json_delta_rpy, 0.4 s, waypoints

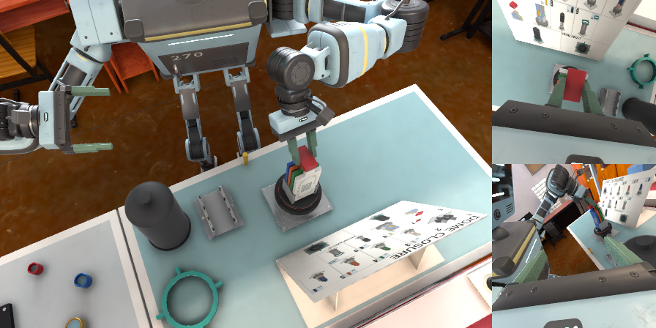R 421 -222 348, -2 97 -23, 95 -5 -31, 110. L 538 191 258, 43 12 -90, 27 -96 0, 31. Base. Camera 901 32 951, -47 3 -88, 16 99 -5

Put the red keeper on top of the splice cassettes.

{"right": {"position": {"x": 0.6, "y": 0.2, "z": -0.3}}, "left": {"position": {"x": 5.2, "y": 1.5, "z": -12.0}, "rotation": {"roll": -1.6, "pitch": 5.7, "yaw": 0.0}, "grip": 0.00}}
